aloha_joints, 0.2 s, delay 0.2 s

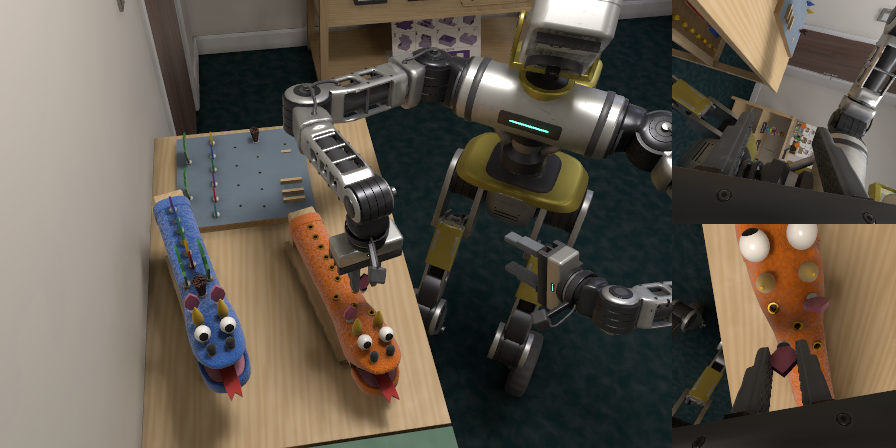R joints 99 33 -86 83 -83 100 3, 499 -159 197, -1 0 -100, 75 -66 0, 22. L joints 68 53 -70 109 146 -68 13, 329 57 202, -44 -84 -31, -15 -27 95, 56. Torso joints 358. Base. Camera 1109 83 1107, -59 -28 -76, -44 90 1
[1.179, 0.928, -1.230, 1.900, 2.550, -1.187, 0.232, 0.51, 1.728, 0.570, -1.498, 1.448, -1.452, 1.752, 0.048, 0.20, 0.358, 0.000, 0.000, 0.000]

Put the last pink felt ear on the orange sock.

[1.178, 0.929, -1.230, 1.899, 2.551, -1.187, 0.231, 0.51, 1.728, 0.463, -1.501, 1.324, -1.464, 1.749, 0.021, 0.00, 0.358, 0.000, 0.000, 0.000]
